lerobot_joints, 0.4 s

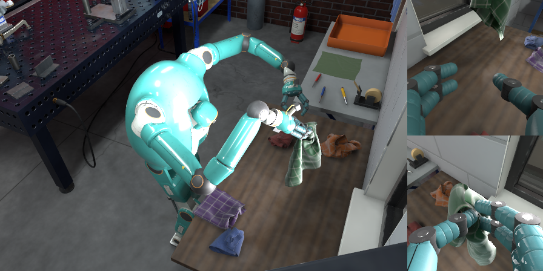R joints 73 41 -23 103 61 -81 110, 583 -60 1192, 63 52 -57, 64 -77 0, 0, tips 0 -5 142, 12 7 145, -12 7 145. L joints 38 78 -32 107 -54 36 -140, 507 211 1033, 44 -80 -42, -87 -48 1, 43, tips 0 31 146, 12 -30 147, -12 -30 147. Torso joints 485. Base. Camera 665 -1031 2078, -32 64 -70, 91 41 -4
{"right_j1.pos": 73.1, "right_j2.pos": 41.5, "right_j3.pos": -23.1, "right_j4.pos": 103.4, "right_j5.pos": 60.8, "right_j6.pos": -80.9, "right_j7.pos": 109.8, "right_grip.pos": 0, "right_thumb_x.pos": 0.0, "right_thumb_y.pos": -5.0, "right_thumb_z.pos": 141.9, "right_index_x.pos": 11.5, "right_index_y.pos": 7.3, "right_index_z.pos": 144.8, "right_middle_x.pos": -11.5, "right_middle_y.pos": 7.4, "right_middle_z.pos": 144.7, "left_j1.pos": 38.2, "left_j2.pos": 78.4, "left_j3.pos": -31.7, "left_j4.pos": 107.1, "left_j5.pos": -53.7, "left_j6.pos": 36.4, "left_j7.pos": -140.3, "left_grip.pos": 34, "left_thumb_x.pos": 0.0, "left_thumb_y.pos": 30.6, "left_thumb_z.pos": 145.7, "left_index_x.pos": 11.5, "left_index_y.pos": -29.8, "left_index_z.pos": 146.9, "left_middle_x.pos": -11.5, "left_middle_y.pos": -29.7, "left_middle_z.pos": 146.8, "t1.pos": 485.3, "forward.pos": 0.0, "left.pos": 0.0, "turn_left.pos": 0.0}

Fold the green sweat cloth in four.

{"right_j1.pos": 73.2, "right_j2.pos": 41.4, "right_j3.pos": -23.1, "right_j4.pos": 102.9, "right_j5.pos": 60.8, "right_j6.pos": -80.7, "right_j7.pos": 109.5, "right_grip.pos": 0, "right_thumb_x.pos": 0.0, "right_thumb_y.pos": 10.8, "right_thumb_z.pos": 132.9, "right_index_x.pos": 11.5, "right_index_y.pos": -6.7, "right_index_z.pos": 137.9, "right_middle_x.pos": -11.5, "right_middle_y.pos": -6.5, "right_middle_z.pos": 137.7, "left_j1.pos": 38.3, "left_j2.pos": 78.2, "left_j3.pos": -31.8, "left_j4.pos": 107.0, "left_j5.pos": -53.9, "left_j6.pos": 36.3, "left_j7.pos": -140.4, "left_grip.pos": 35, "left_thumb_x.pos": 0.0, "left_thumb_y.pos": 31.0, "left_thumb_z.pos": 145.7, "left_index_x.pos": 11.5, "left_index_y.pos": -30.0, "left_index_z.pos": 146.9, "left_middle_x.pos": -11.5, "left_middle_y.pos": -29.9, "left_middle_z.pos": 146.8, "t1.pos": 485.4, "forward.pos": -87.4, "left.pos": 20.9, "turn_left.pos": -0.4}
